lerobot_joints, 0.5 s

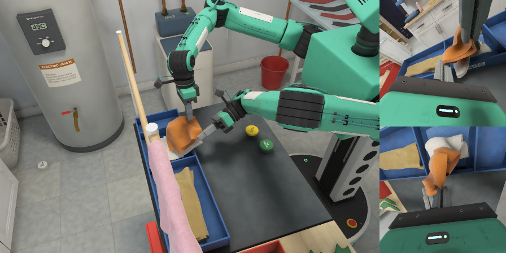R joints 107 34 -100 90 113 -76 54, 631 -105 157, -1 28 -96, 0 -96 -28, 4. L joints 115 -1 -123 110 45 -90 90, 613 -29 118, 91 18 -37, -10 -78 -61, 3. Torso joints 504. Base. Camera 828 675 923, -17 -68 -71, -96 29 -5
{"right_j1.pos": 106.6, "right_j2.pos": 33.7, "right_j3.pos": -99.9, "right_j4.pos": 90.2, "right_j5.pos": 113.3, "right_j6.pos": -76.1, "right_j7.pos": 53.9, "right_grip.pos": 3, "left_j1.pos": 114.8, "left_j2.pos": -0.7, "left_j3.pos": -123.5, "left_j4.pos": 109.8, "left_j5.pos": 44.6, "left_j6.pos": -90.1, "left_j7.pos": 90.2, "left_grip.pos": 2, "t1.pos": 503.8, "forward.pos": 0.0, "left.pos": 0.0, "turn_left.pos": 0.0}

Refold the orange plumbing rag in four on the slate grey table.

{"right_j1.pos": 102.1, "right_j2.pos": 39.7, "right_j3.pos": -98.2, "right_j4.pos": 93.8, "right_j5.pos": 113.8, "right_j6.pos": -70.3, "right_j7.pos": 50.5, "right_grip.pos": 0, "left_j1.pos": 118.5, "left_j2.pos": -1.1, "left_j3.pos": -125.4, "left_j4.pos": 110.8, "left_j5.pos": 46.5, "left_j6.pos": -82.6, "left_j7.pos": 76.2, "left_grip.pos": 3, "t1.pos": 502.8, "forward.pos": 0.0, "left.pos": -0.1, "turn_left.pos": 0.0}
